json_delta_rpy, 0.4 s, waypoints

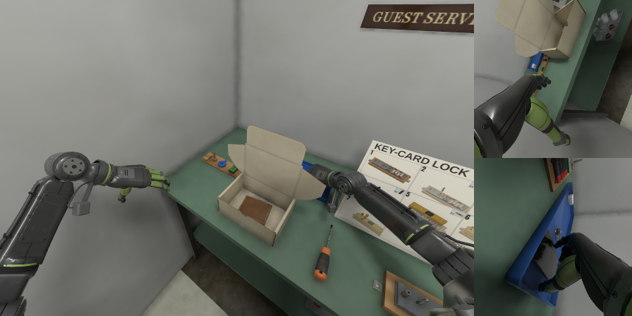R 567 -469 866, 45 -47 -76, 73 68 2, 61, tips 14 -5 124, 15 98 125, 6 44 74, -10 40 66, -22 39 59. L 532 195 987, 26 3 -96, -17 99 -1, 96, tips 15 21 118, 21 -114 119, 4 -115 120, -12 -115 117, -27 -107 100. Base. Head -12 40. Camera 106 -18 1454, 75 -16 -64, -21 -98 0

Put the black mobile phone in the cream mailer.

{"right": {"position": {"x": -0.2, "y": 0.1, "z": -1.6}, "rotation": {"roll": 0.2, "pitch": -0.1, "yaw": 0.0}, "grip": 0.58, "thumb": {"thumb_x": 2.8, "thumb_y": 4.0, "thumb_z": 0.6}, "index": {"index_x": 0.0, "index_y": -6.0, "index_z": 0.0}, "middle": {"middle_x": 0.0, "middle_y": 0.0, "middle_z": -0.1}, "ring": {"ring_x": 0.0, "ring_y": 0.2, "ring_z": 0.0}, "little": {"little_x": 0.1, "little_y": 0.0, "little_z": -0.1}}, "left": {"position": {"x": 0.2, "y": 0.0, "z": -0.2}, "thumb": {"thumb_x": -0.4, "thumb_y": -0.2, "thumb_z": 0.1}, "index": {"index_x": 0.1, "index_y": -0.4, "index_z": 0.2}, "middle": {"middle_x": 0.0, "middle_y": 0.0, "middle_z": 0.1}, "little": {"little_x": -0.2, "little_y": -2.7, "little_z": -2.1}}, "base": {"forward": 0.1, "left": 0.0, "turn_left": 0.0}}
